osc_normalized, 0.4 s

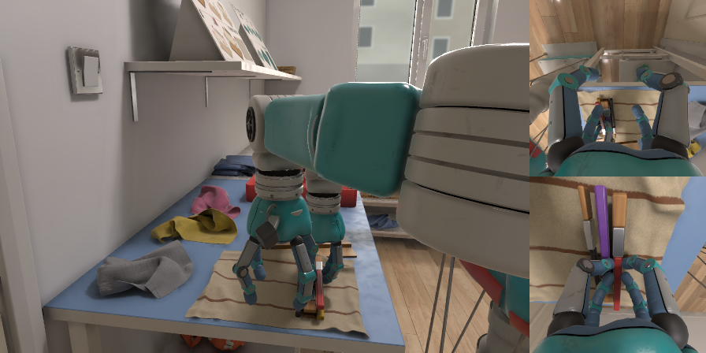R 383 26 34, 1 -1 -100, -73 69 -1, 16, tips 0 -15 123, 15 0 123, 0 15 123, -16 0 123. L 443 208 112, -1 1 -100, 74 67 0, 70, tips 0 42 123, 41 0 123, 0 -42 123, -41 0 123. Base. Camera 405 646 371, 12 -96 -24, -99 -13 0

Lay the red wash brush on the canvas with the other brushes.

[0.000, 0.000, 0.000, 0.000, 0.000, 0.000, 0.64, 0.000, -0.023, 0.004, 0.026, 0.000, 0.004, 0.000, 0.027, 0.005, -0.026, 0.000, 0.005, 0.000, 0.000, 0.000, 0.000, 0.000, 0.000, -0.12, 0.000, 0.000, 0.000, 0.000, 0.000, 0.000, 0.000, 0.000, 0.000, 0.000, 0.000, 0.000, 0.000, 0.000, 0.000]
